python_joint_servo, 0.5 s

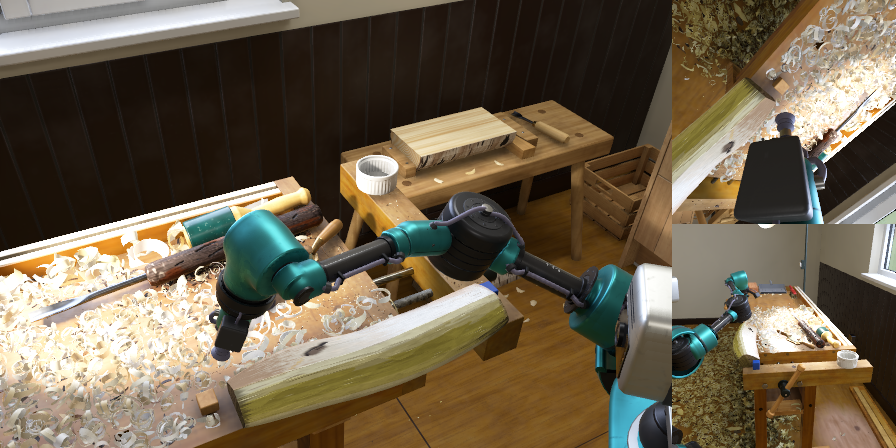R joints 144 6 -88 66 94 -85 -48, 626 26 134, 33 14 -93, 89 29 36, 40. Torso joints 279. Camera 315 467 743, 26 -75 -61, -94 -33 0
arm.servo_j([2.521, 0.104, -1.538, 1.144, 1.637, -1.487, -0.831])
arm.gripper.move(0.040)
torso.move(0.279)

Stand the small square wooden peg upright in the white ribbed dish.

arm.servo_j([2.398, -0.057, -1.614, 0.784, 1.649, -1.464, -1.071])
